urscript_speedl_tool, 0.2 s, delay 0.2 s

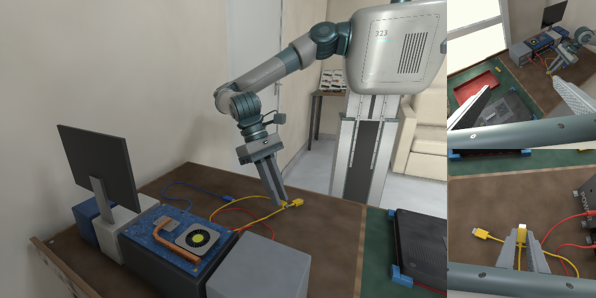R 130 336 496, 31 89 -34, -75 1 -66, 19. L 480 -6 425, -72 64 -27, -44 -12 89, 128. Base. Camera 400, -2 36 93, 100 5 0

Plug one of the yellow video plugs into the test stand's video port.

speedl(in_tool([0.011, 0.079, -0.001, -0.29, 0.00, 0.63]), a=5) # right
rq_move(255) # right
speedl(in_tool([0.000, 0.000, 0.000, 0.00, 0.00, 0.00]), a=5) # left
rq_move(0) # left
set_base([0.000, 0.000, 0.00])
